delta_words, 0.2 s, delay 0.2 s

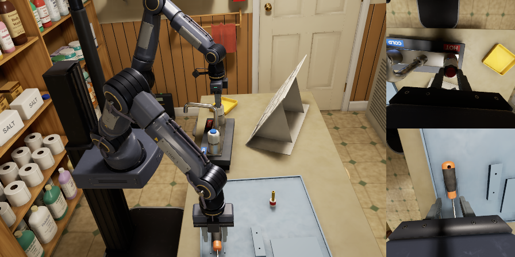R -13 798 588, 0 100 0, 100 0 -6, 44. L 42 702 1200, 0 100 0, 17 0 99, 32. Base. Camera 867, -6 57 82, 100 10 0

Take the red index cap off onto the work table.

R right 0 L up 4 tipaway 0 close 32 B500500500
